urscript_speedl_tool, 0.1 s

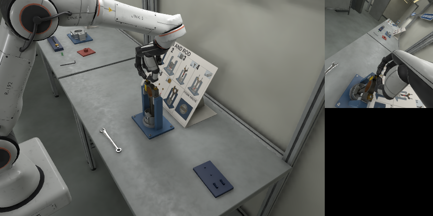R -59 560 905, 1 100 1, -53 0 85, 0, tips 20 52 155, 30 78 157, 9 63 107, -14 58 95, -31 56 85. Base. Camera 778, 0 62 79, 100 0 0

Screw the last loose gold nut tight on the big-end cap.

speedl(in_tool([0.000, 0.000, 0.000, 0.00, 0.00, 0.00]), a=5)
rq_move(255)
set_thumb([0.019, 0.003, 0.009])
set_index([0.000, 0.000, 0.000])
set_middle([0.000, 0.000, 0.000])
set_ring([0.000, 0.000, 0.000])
set_little([0.000, 0.000, 0.000])
set_base([0.000, 0.000, 0.00])
